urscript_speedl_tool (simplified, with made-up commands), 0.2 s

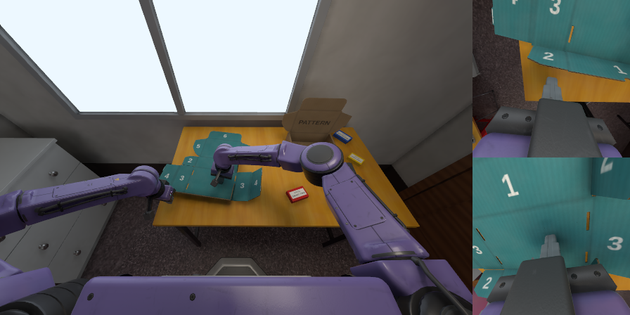R -74 679 390, -14 99 3, 98 14 -16, 0. L -279 631 270, 3 99 13, 99 -1 -15, 0. Base. Head 0 52. Camera 1454, 0 79 62, 100 0 0

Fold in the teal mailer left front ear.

right: speedl(in_tool([0.000, 0.000, 0.000, 0.00, 0.00, 0.00]), a=5)
right: rq_move(255)
left: speedl(in_tool([0.077, -0.074, 0.066, -0.01, 0.21, -0.01]), a=5)
left: rq_move(254)
set_base([0.000, 0.000, 0.00])
set_head([0.00, 0.00])
